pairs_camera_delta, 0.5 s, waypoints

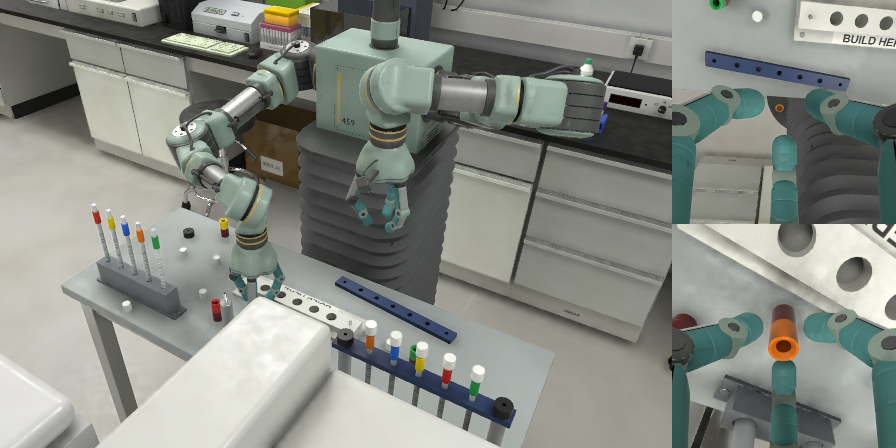R -161 156 1149, -1 82 57, 86 30 -41, 31, tips 0 -24 146, 20 12 146, -20 12 147. L 81 -11 982, -1 82 57, -100 3 -6, 31, tips 0 24 147, 20 -11 146, -20 -11 146. Base. Camera 831, 1 -82 -57

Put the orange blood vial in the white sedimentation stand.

R: position x=+0 y=+3 z=+2 rotation rx=-0.1 ry=+0.0 rz=+0.0 grip=-7 thumb thumb_x=+0 thumb_y=+5 thumb_z=+0 index index_x=-4 index_y=-2 index_z=+0 middle middle_x=+3 middle_y=-2 middle_z=+0 | L: position x=+0 y=+0 z=+0 grip=-1 thumb thumb_x=+0 thumb_y=+0 thumb_z=+0 index index_x=+0 index_y=+0 index_z=+0 middle middle_x=+0 middle_y=+0 middle_z=+0 | base forward=+0 left=+0 turn_left=+0.0
